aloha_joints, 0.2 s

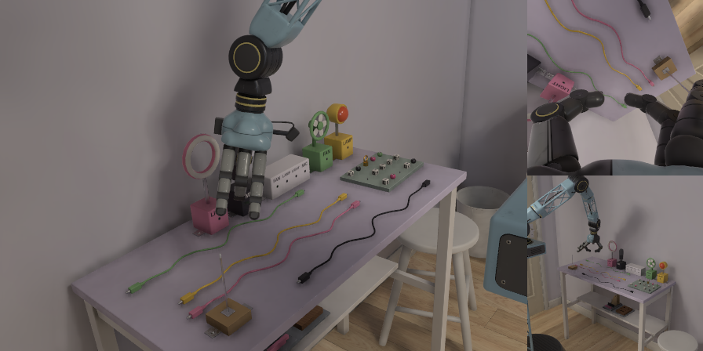R joints 31 51 34 105 -29 28 -114, 738 0 170, 10 21 -97, -67 74 9, 31, tips 0 -29 157, 30 125 157, 0 25 160, -30 125 157. Torso joints 638. Camera 45 647 625, 63 -66 -40, -75 -66 -9
[0.535, 0.898, 0.599, 1.826, -0.515, 0.497, -1.991, 0.20, 0.000, -0.029, 0.157, 0.030, 0.125, 0.157, 0.000, 0.025, 0.160, -0.030, 0.125, 0.157, 0.638]

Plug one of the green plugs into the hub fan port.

[0.488, 0.959, 0.613, 1.772, -0.539, 0.484, -2.014, 0.17, 0.000, -0.027, 0.157, 0.030, 0.124, 0.157, 0.000, 0.025, 0.161, -0.030, 0.124, 0.157, 0.638]
